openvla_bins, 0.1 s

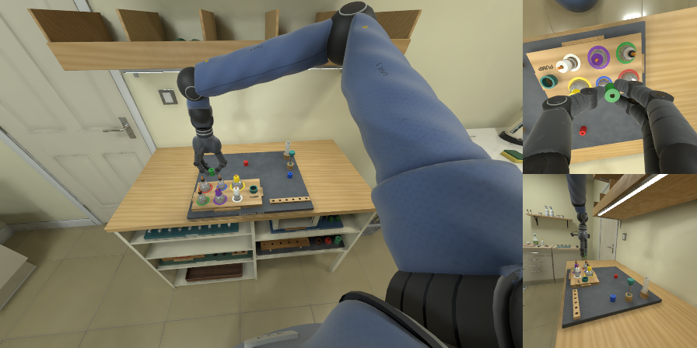R -217 -17 766, -4 74 67, -99 -12 7, 13, tips 0 -18 175, 15 16 177, -15 19 178. Base. Head -20 41. Camera 673, 0 -75 -66

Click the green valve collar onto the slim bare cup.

115 137 119 128 128 128 0 128 128 128 128 128 128 128 128 128 128 128 128 128 128
